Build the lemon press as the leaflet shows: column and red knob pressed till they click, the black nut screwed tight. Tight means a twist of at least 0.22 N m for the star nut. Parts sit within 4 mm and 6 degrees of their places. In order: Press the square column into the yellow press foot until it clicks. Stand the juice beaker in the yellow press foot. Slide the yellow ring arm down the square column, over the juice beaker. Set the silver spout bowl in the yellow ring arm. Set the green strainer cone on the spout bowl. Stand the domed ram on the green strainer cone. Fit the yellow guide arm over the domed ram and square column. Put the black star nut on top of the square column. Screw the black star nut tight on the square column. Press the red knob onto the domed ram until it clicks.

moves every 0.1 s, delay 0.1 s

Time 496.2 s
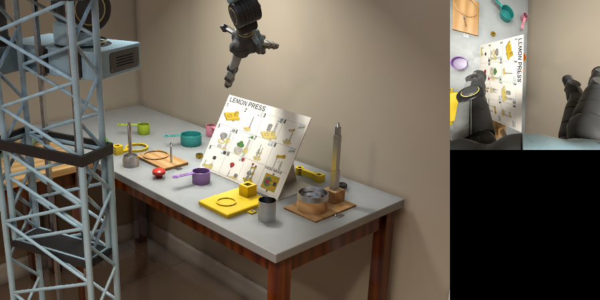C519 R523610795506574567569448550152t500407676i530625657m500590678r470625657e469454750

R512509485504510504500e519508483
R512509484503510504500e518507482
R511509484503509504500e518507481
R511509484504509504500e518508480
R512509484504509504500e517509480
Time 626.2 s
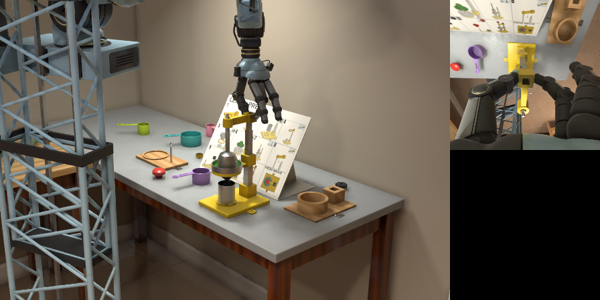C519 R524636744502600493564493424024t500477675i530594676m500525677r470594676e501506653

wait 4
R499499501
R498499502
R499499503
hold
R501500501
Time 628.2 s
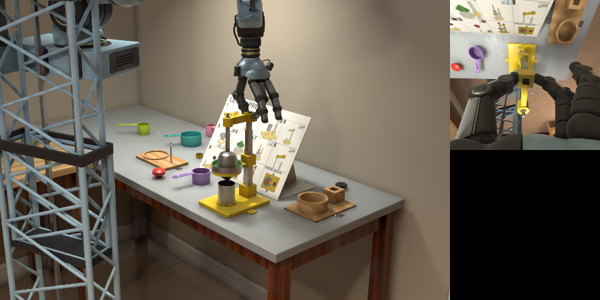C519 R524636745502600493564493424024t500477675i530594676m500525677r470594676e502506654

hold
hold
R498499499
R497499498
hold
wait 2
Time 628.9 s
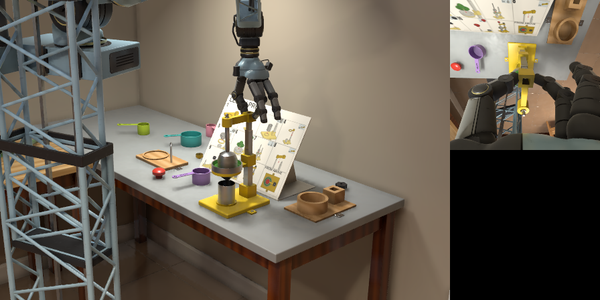C519 R523636745502600493564493424024t500477675i530594676m500525677r470594676e501506653

R499500500
R499501500
R500502500
R500503500
R500503500
R500502500
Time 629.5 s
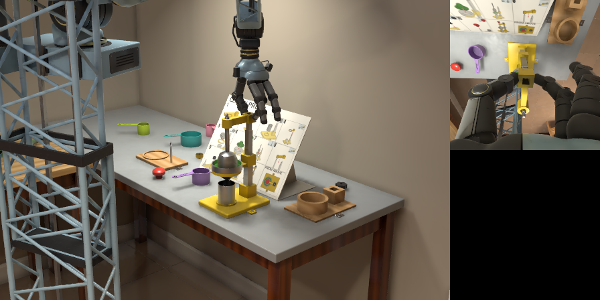C519 R523637745502600493564493424024t500477675i530594676m500525677r470594676e502506654

R500503500
R499504500
R499505500
R500505500
R500505500
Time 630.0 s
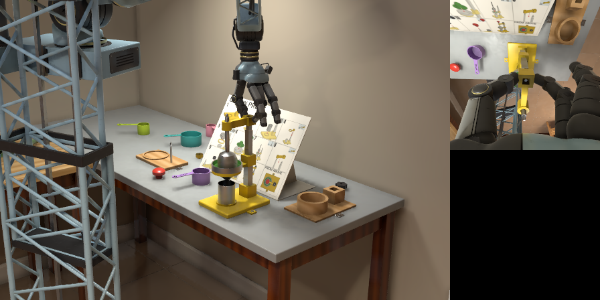C519 R523639745502600493564493424024t500477675i530594676m500525677r470594676e502508654

R500505500
R500505500
R500505500
R500505500
R500504500
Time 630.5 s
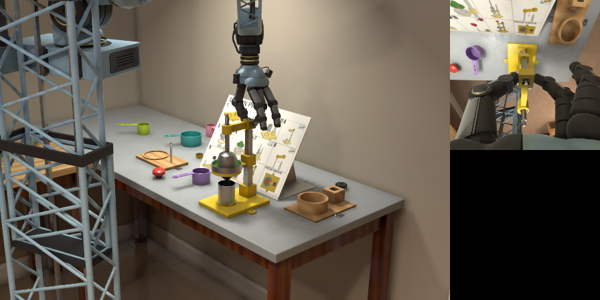C519 R523642745502600493564493424024t500477675i530594676m500525677r470594676e504510655

R499503500
R499503500
R500502500
R500499500
hold
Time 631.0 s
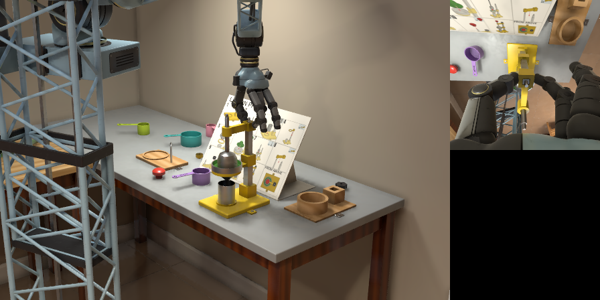C519 R523644745502600493564493424024t500477675i530594676m500525677r470594676e504510655

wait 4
Rt500522491m500462482
Rt500502499m500496499
Rt500499500m500500501
Rm500501500
Rt500500499
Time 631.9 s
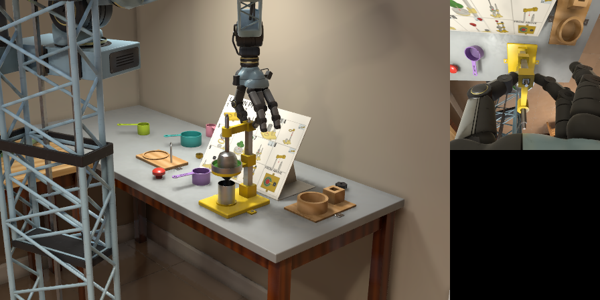C519 R523643745502600493564493424029t500475675i530594676m500527678r470594676e504510655

R500500500t500500499m500500499
Rt500496500i500502499m500503500r500502499
Rt500489501i500516492m500508500r500515492
Rt500485501i500520489m500510500r500520489
Rt500490501m500506500
Ri500516489m500502500r500515490
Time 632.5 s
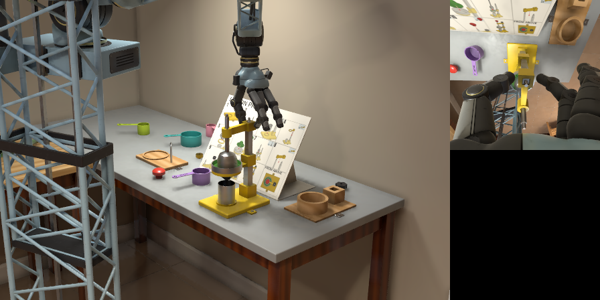C519 R523643744502600493564493424050t500463676i530612667m500536678r470612667e504510655

Rt500497501i500509493m500502501r500507494
Rt500484505i500499501m500515504r500498502
Rt500464505i500483511m500532504r500484510
Rt500452500i500474515m500547500r500475514
Ri500476513r500477512
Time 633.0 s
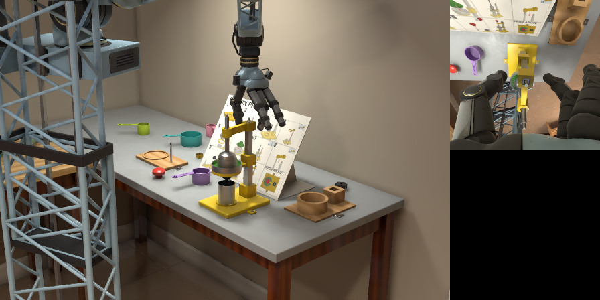C519 R523643744502600493564493424091t500443681i530611668m500557683r470609669e504510655

Rm500525496
Rt500485496m500511497
hold
Rt500495499
R499496500t500498499
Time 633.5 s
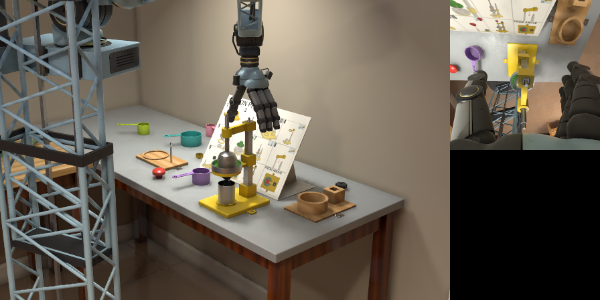C519 R523643745502600493564493424152t500408676i530591678m500590678r470591678e504510655

R498489499
R499485498t500503500i500496501m500497500r500496501
R502485498t500506500i500492501m500494500r500492501
R510487498t500510500i500489500m500491500r500489500
R520490497501499500500t500511499i500489499m500490499r500489499
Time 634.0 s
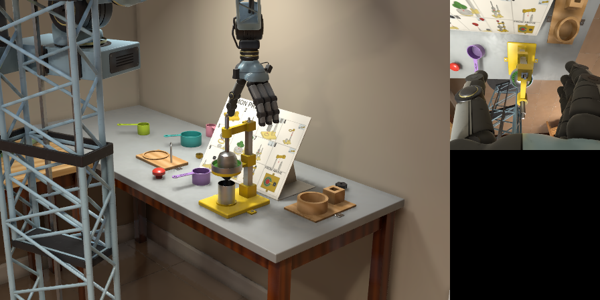C519 R523637744502600493564493424150t500412676i530585679m500585679r470585679e502506654

R531493496t500510499i500490499m500490499r500490499e499504495
R540495495500498500500t500508500i500490500m500490500r500491500e502509497
R548499496500498500500t500507500i500490500m500490500r500490500e505512500
R551504496501498500500t500506500i500489500m500489500r500489500e507515502
R550511494501498499500t500507500i500489500m500488500r500488500e510520505
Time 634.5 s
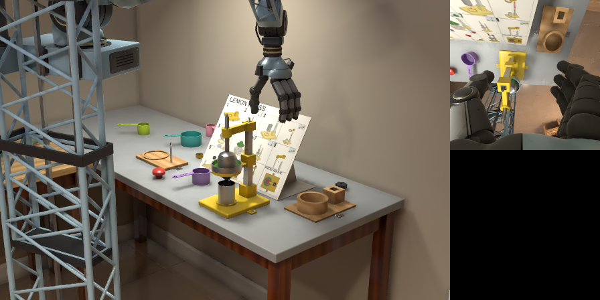C519 R543635741502600494567494426121t500425676i530569678m500570678r470570678e502508653

R547520493501497499500t500507500i500488500m500488500r500488500e511525504
R545527494t500508499i500488500m500488500r500488500e513530507
R544531495500498499500t500509499i500488500m500489500r500488500
R544532496501497498500t500509500i500488500m500489500r500488500
R544533496501497498500t500510500i500488500m500488500r500488500
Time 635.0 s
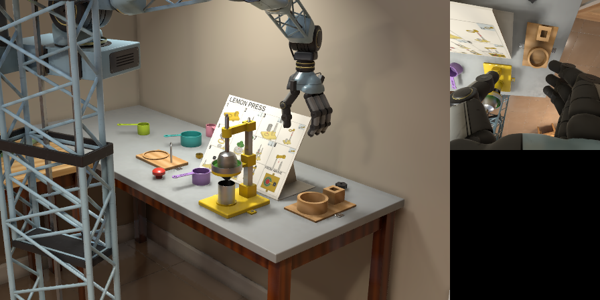C519 R568648737501600495570496429094t500435676i530552678m500553678r470552678e508523656

R543534499500498498500t500510500i500488500m500488500r500488500
R541535505500498499500t500511500i500495500m500495500r500495500
R537535514500498499500t500510500i500495500m500495500r500495500
R533535523t500511500m500497500
R529535531501499498500t500511500
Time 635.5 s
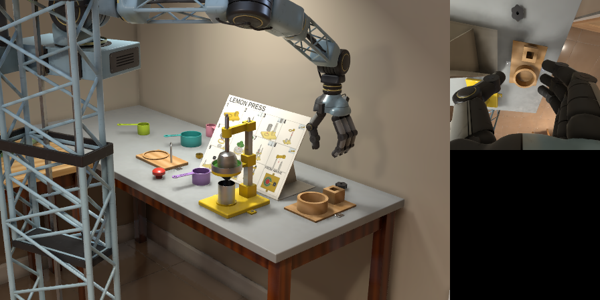C519 R589666739501600496573497431069t500449676i530540678m500541678r470540678e516541667

R525535536t500504500i500497500m500497500r500497500
R522533538500499498500t500517497i500490498m500489498r500490498
R520532539500499498500t500502500i500499500m500499500r500499500
R517530536501499498500t500505500i500499500m500499500r500499500
R513526530t500497501i500505501m500505501r500505501
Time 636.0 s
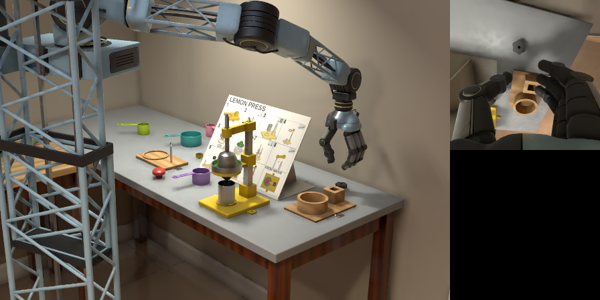C519 R603686759501600497574497433051t500461675i530535678m500535678r470535678e522564695

R509521522500499498500
R506517516
R503511509
hold
R500500500
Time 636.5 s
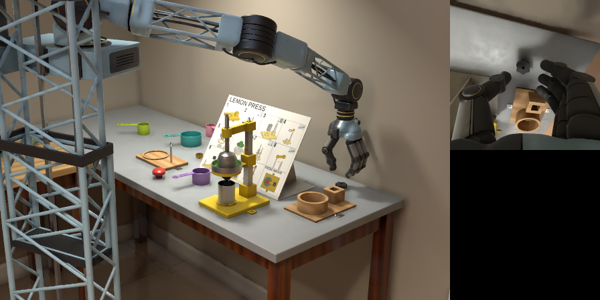C519 R606693766502600497575496433055t500460676i530538678m500538678r470538678e522571706

hold
hold
hold
hold
hold
R500502500500497500500
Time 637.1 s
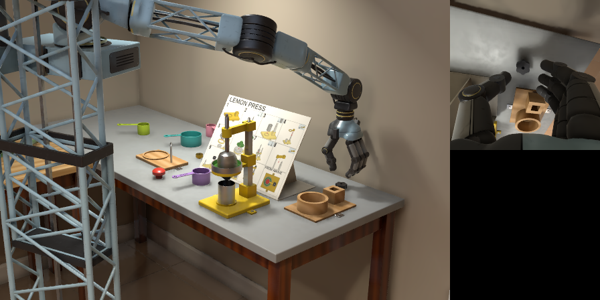C519 R606693766503600497574496433055t500459676i530538678m500538678r470538678e522571706

R500504500500494500500
R500506501500491500500
R500507501500489500500
R499510501500488500500
R499513501501488499500
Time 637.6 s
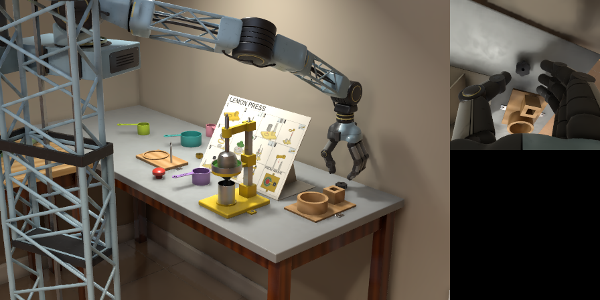C519 R606696766503600497583496445055t500459676i530538678m500538678r470538678e522573706

R500517501501488499500
R500520500500488500500t500502500i500498500m500498500r500498500
R500520501500491500500t500505500i500495500m500495500r500495500
R500516501500494499500
Rt500505500i500495500m500495500r500495500
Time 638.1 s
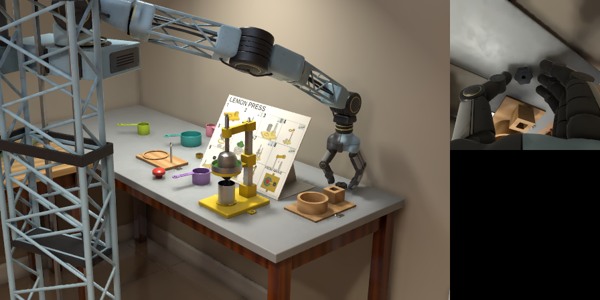C519 R606706767503600499593497462051t500462676i530536678m500535678r470536678e520580709

R500502499t500502500i500499500m500499500r500499500
Rt500505499i500498500m500497500r500497500
Rt500503500i500498500m500497500
Rt500506500i500494500m500494500r500494500
Rt500508500i500491500
Rt500504500i500495500m500495500r500495500
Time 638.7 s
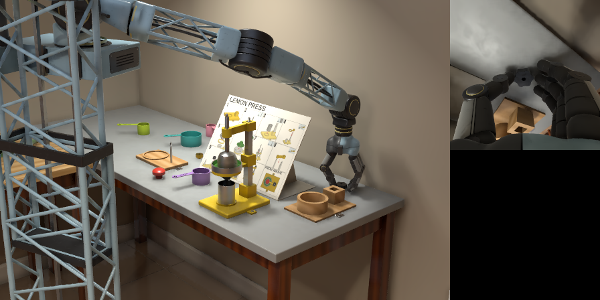C519 R606707767504600499593496464039t500467676i530531678m500530678r470530678e520582710

Rt500505500i500495500m500495500r500495500
Rt500499500i500496500m500499500r500495500
Rt500502500i500499500m500499500r500499500
Rt500505498i500499499m500497498r500499499
Rt500509497i500498499m500495498r500498499
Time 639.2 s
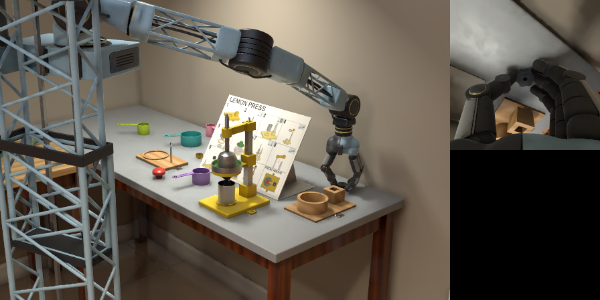C519 R606707767504600499593496464033t500471676i530523678m500527679r470523678e520582710

Rt500510497i500497499m500494498
Rm500493498
Rm500492498r500498499
Ri500498500m500490498
hold
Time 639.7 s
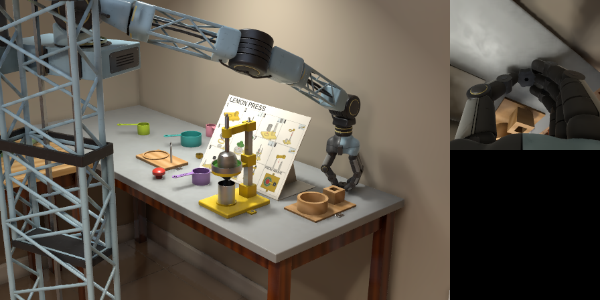C519 R606707767504600499593496464031t500475675i530521677m500529678r470522677e520582710

Rr500499500
R500498500
R500492500
R499484499
R496475494500498500500
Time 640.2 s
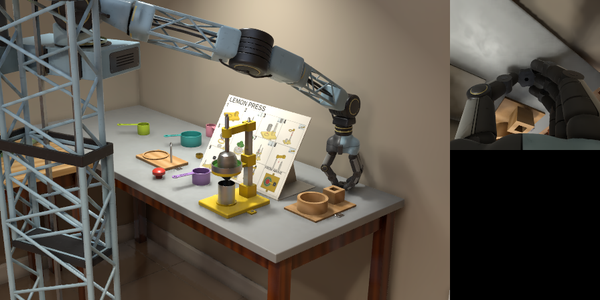C519 R606706767504600499593496464030t500475675i530519677m500529679r470520676e520581709

R491469489500497501500
R488463483500495501500
R484460478500494500500e501467455
R482457475500493500500e499465454
R480457473500493501500
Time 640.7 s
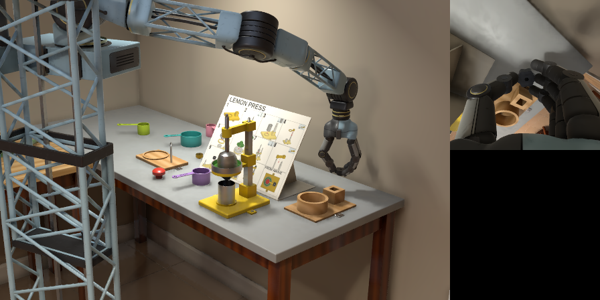C519 R600687759505600499596495471030t500475675i530519677m500529679r470520677e521562687

R479458472500492501500
R478459473500492501500
R477458473500491502500
R476458475500491502500
R473458479500491501500
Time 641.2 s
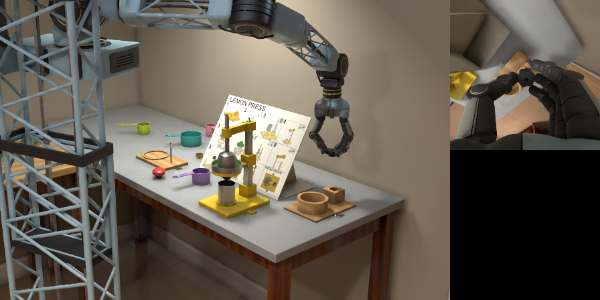C519 R589664744505600499599495486030t500475675i530519677m500529679r470520677e515542666

R469459483500490501500
R465460487500489501500e483469471
R463462490500489501500e482471473
R461464491500489501500e481471475
R460465492500489502500e480470477
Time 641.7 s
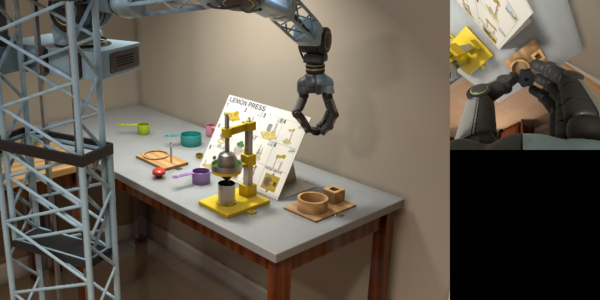C519 R571643737506600500600494505030t500475675i530519677m500529679r470520677e505524650

R458466495500488502500t500506499m500489497e481472481
R457468498500488501500e481474483
R454472503500487501500e483477486
R452477507500487501500e485480489
R450484510500487501500e488483493
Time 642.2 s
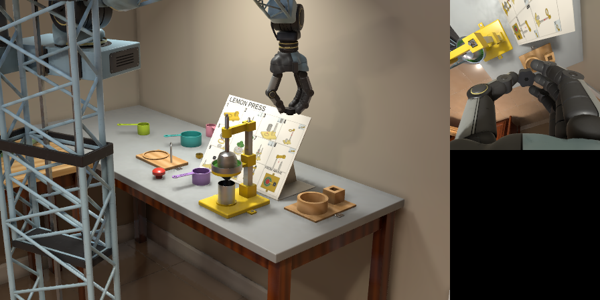C519 R548627736505600501596494527030t500475675i530519677m500528679r470520677e495510641

R451489512500488501500e491487495
R456496511500489502500
R463504509500491502500
R474514507500494501500
R482520505500496501500
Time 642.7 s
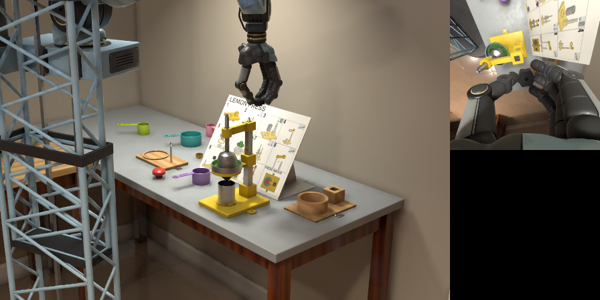C519 R526624742504600502589495545030t500475675i530519677m500528679r470520677e493506641

R490519503500497501500
R496515501
R499509500
hold
hold
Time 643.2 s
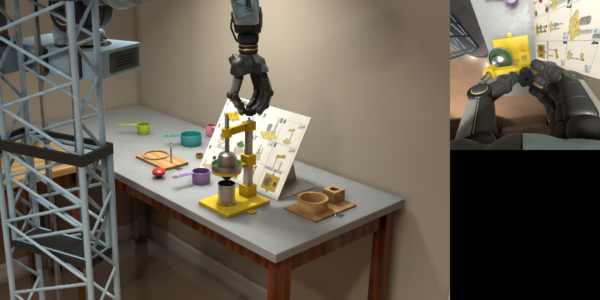C519 R522632743504600502588496548030t500475675i530519677m500528679r470520677e496509642

hold
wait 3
Re500504497
R500502500
R500504499
R500505500
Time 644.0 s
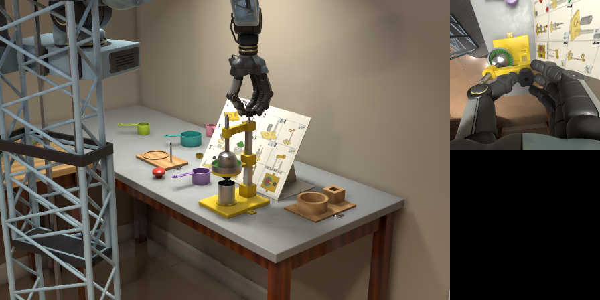C519 R522633743503600502588496548030t500475675i530519677m500528679r470520677e496511641

R500505500
R500504500
R500500500
hold
hold
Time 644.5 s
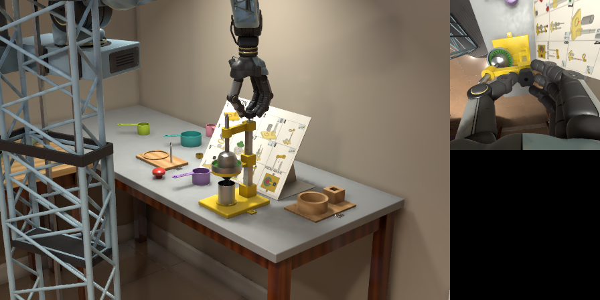C519 R522634743504600502588496548030t500475676i530519677m500528678r470520677e496511641

hold
hold
hold
R499500500
R498500501
R497501501
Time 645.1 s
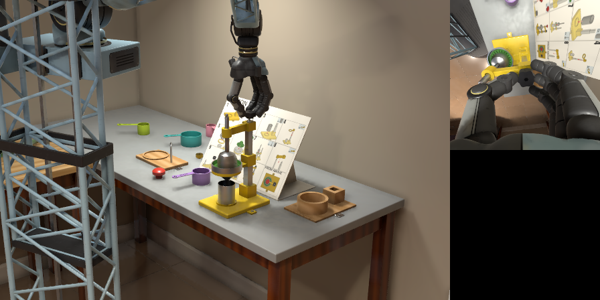C519 R522634743504600502588496548030t500475676i530519677m500528678r470520677e496511641

R498502500
R499502498
R501502497
R502502498
R503502500
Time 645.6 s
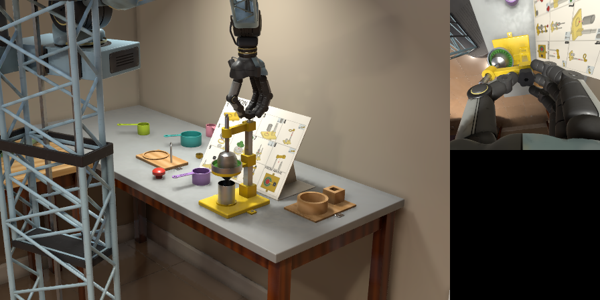C519 R522634742504600502588496548030t500475675i530519677m500528678r470520677e496511641

R503501502
R501501503
R500501503
R499501503
R498501502
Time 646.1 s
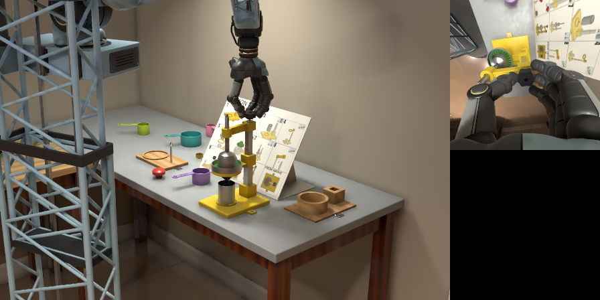C519 R522635743503600502588496548030t500474676i530519677m500528678r470520677e497512642

R498501500
R497501499501500500500
R498502497
R499502497
R500502499t500507498i500499500m500488497r500499500
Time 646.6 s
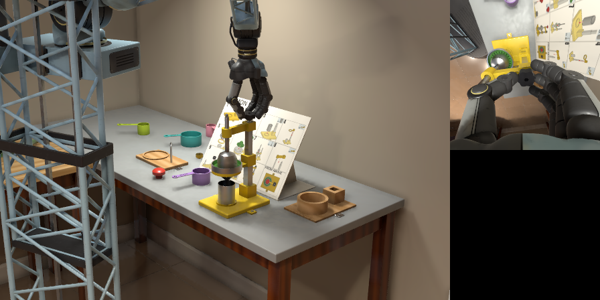C519 R522636743504600503588495548030t500475675i530519677m500529678r470520677e496512641

R501502501
hold
hold
R500500500
hold
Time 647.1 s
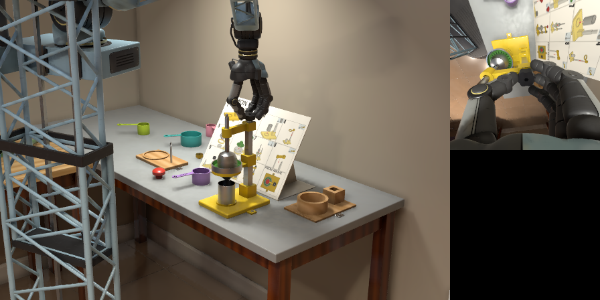C519 R522636743503600503588496548030t500475676i530518677m500528678r470519676e497512642

hold
R500501500
R500502500
R500503500
R500504500
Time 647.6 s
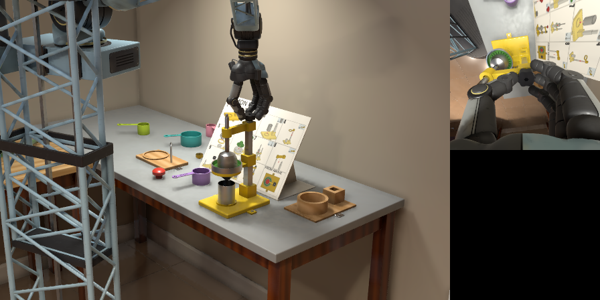C519 R522637743503600503588496548030t500475675i530518677m500528678r470519676e497513642

R500500500
hold
hold
R500499499
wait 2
R500500499500512500500
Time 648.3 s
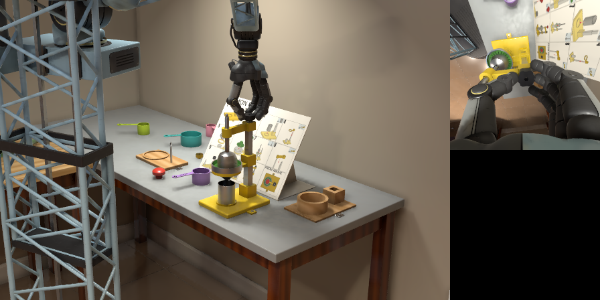C519 R522637743503600503588496548030t500475676i530518677m500528678r470519676e497513642

R500500500500524500500
R499499500499533500500e502498504
R499499500499537500500
R499500500500539500500e502498504
R499500500500541500500
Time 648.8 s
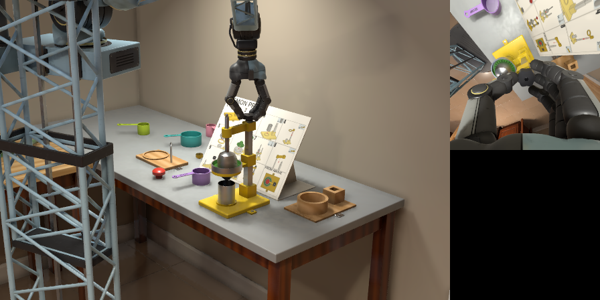C519 R522637743504600501600495506030t500475676i530518677m500528678r470519676e498512644

R499500501500541500500e503499506
R500500501499541501500
R500499501499541501500e504500506
R500500501500541500500
R499500501500542500500e502499504
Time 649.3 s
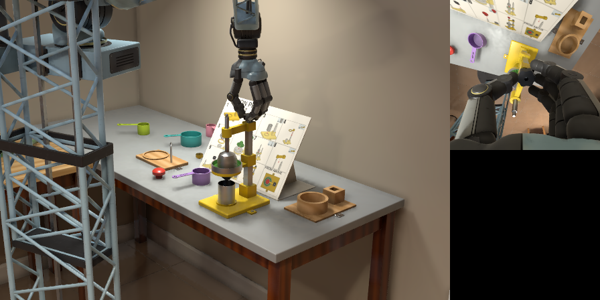C519 R522637744503600497572496431030t500475676i530518677m500528678r470519676e500510647

R500499501500542500500
R500500501500542500500e502500504
R500500501500543500500
R500499501500543501500e502500503
R500500501499544501500
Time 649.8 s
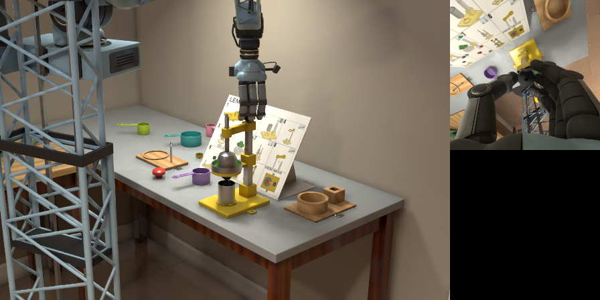C519 R523637744501600496509496401030t500475676i530518677m500528678r470519676e501510649

R500500501499544500500e501498502
R500499501500544500500
R500499501500544500500e499498500
R500500501500544500500
R500500501500544500500e499495502
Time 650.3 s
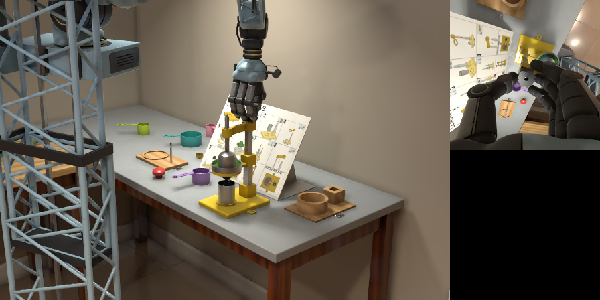C519 R523637744498600496434496425030t500475676i530518677m500528679r470519676e501509650

R500499500500544500500
R501499500500544500500e498495500
R501499500500544500500
R500499500500543500500e497494500
R500500500500543500500
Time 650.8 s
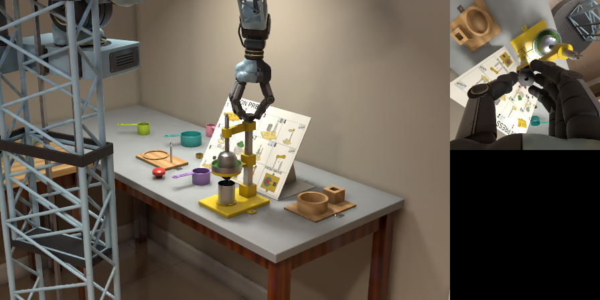C519 R523637743496600499400496497030t500475676i530518677m500528679r470519676e500505651

R501499500500543500500
R501499500500542500500e497491502
R500500500500541500500
R500499500500541500500e497492502
R500499500500541500500
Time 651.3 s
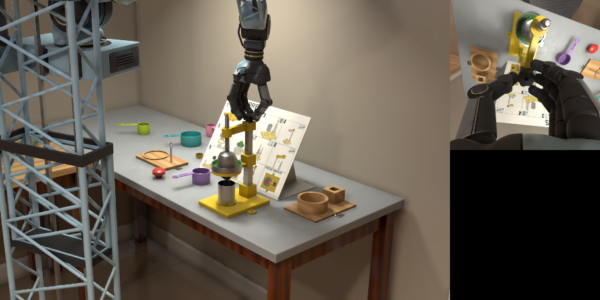C519 R523637743496600502427496568030t500475676i530518677m500528679r470519676e498500652

R500500500500540500500
R500500500500538500500e497488506
R501499500500528500500
R501499500500516500500
R501500500500510500500
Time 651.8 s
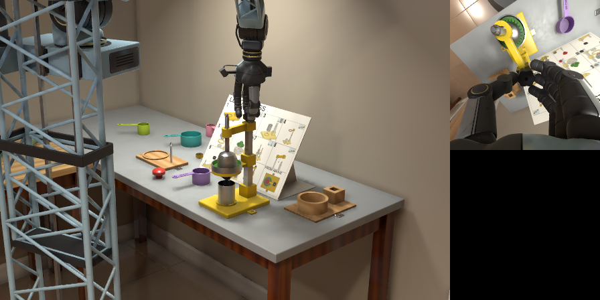C519 R523637743498600504486496599030t500475676i530518677m500528679r470519676e496495654

R501500501500508500500
R501499500500508500500
R501500500500508500500e499492506
R500500501500508500500e498477521
R499501501500508500500e496463540
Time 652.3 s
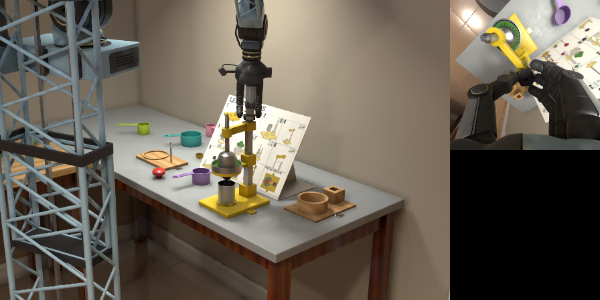C519 R523637743499600504505496600030t500475676i530518677m500528679r470519676e496489659

R500501501500509500500e492452556
R501499500500509499500e490457556
R502499500500509499500e492469547
R501500500500509500500e493478538
R501500500500509500500e493482535
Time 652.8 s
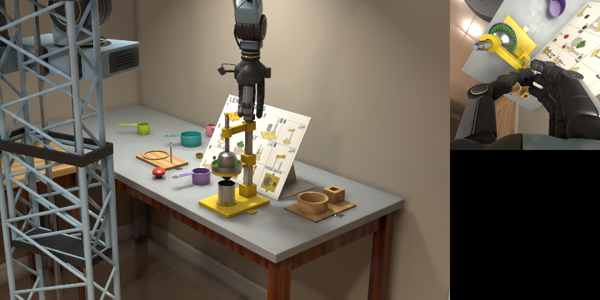C519 R522637743500600505520496598030t500475676i530518677m500528678r470519676e493472681

R501499500500512500500e492481541
R501500500500516500500t500506498m500490497r500499500e491481546
R502500500499513500500t500502499m500496499
R502499500499508499500t500499500m500501500r500501500e495493521
R502500499500500499500i500501500e497496514
